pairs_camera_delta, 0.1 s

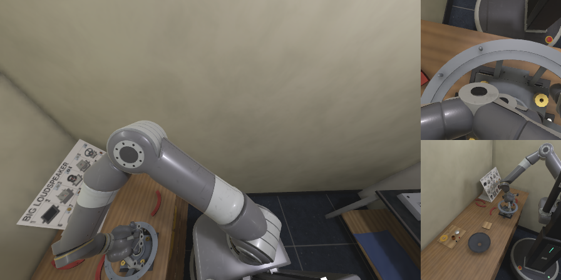R -295 452 636, 38 51 78, 20 77 -60, 32, tips 0 30 123, 30 -53 60, 0 85 179, -30 -54 58. Base. Camera 865, 0 -66 -75

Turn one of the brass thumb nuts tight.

position x=+1 y=+0 z=-1 rotation rx=+0.0 ry=-0.2 rz=-0.2 grip=+5 thumb thumb_x=+0 thumb_y=-1 thumb_z=-2 index index_x=+0 index_y=+1 index_z=+0 middle middle_x=+0 middle_y=+4 middle_z=-1 ring ring_x=+0 ring_y=+1 ring_z=+0 | base forward=+0 left=+0 turn_left=+0.0
